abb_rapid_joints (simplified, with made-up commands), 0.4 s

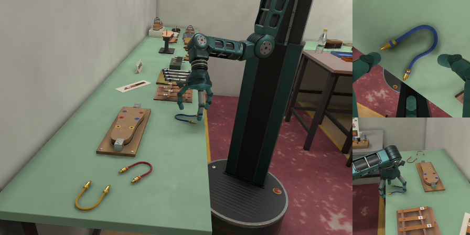R joints 44 1 97 40 -91 101, 358 -171 31, 0 0 -100, -79 -62 0, 101, tips 0 -63 153, 49 28 153, -50 29 153. Torso joints 764. Base. Camera 1186 183 458, -78 -41 -46, -49 87 6
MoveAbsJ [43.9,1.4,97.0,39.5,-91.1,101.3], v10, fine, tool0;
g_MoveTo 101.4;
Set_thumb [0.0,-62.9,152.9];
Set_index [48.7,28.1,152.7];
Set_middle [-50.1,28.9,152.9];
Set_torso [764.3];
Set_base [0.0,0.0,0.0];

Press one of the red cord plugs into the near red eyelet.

MoveAbsJ [43.3,1.1,97.2,39.8,-94.8,97.1], v30, fine, tool0;
g_MoveTo 70.8;
Set_thumb [0.0,-50.0,152.4];
Set_index [32.8,18.7,143.0];
Set_middle [-34.4,19.6,145.9];
